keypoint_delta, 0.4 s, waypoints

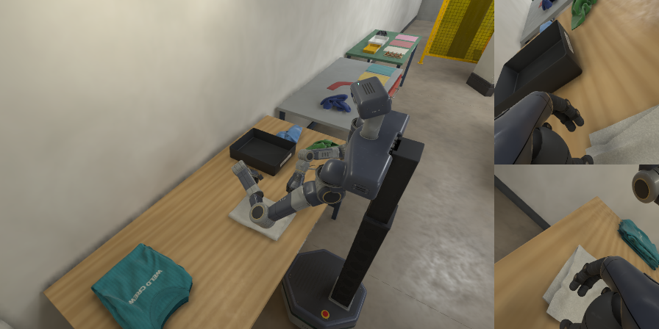R 258 1096 1026, -6 99 -9, -46 -11 -88, 40, tips 15 19 124, 24 74 125, 6 74 125, -10 40 66, -22 39 60. L 28 1097 1122, 0 100 -1, -46 0 -89, 40, tips 15 -19 125, 24 -74 126, 7 -75 126, -10 -41 66, -22 -39 60. Base. Camera 1987, 0 64 77, 100 0 0

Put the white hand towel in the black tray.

R485492495498497521523504501t500498500i500502500m500502500r500500500l501500499 L484493461513499490488499510t500502500i500498500m500498500r500500500l500500500 B500500500
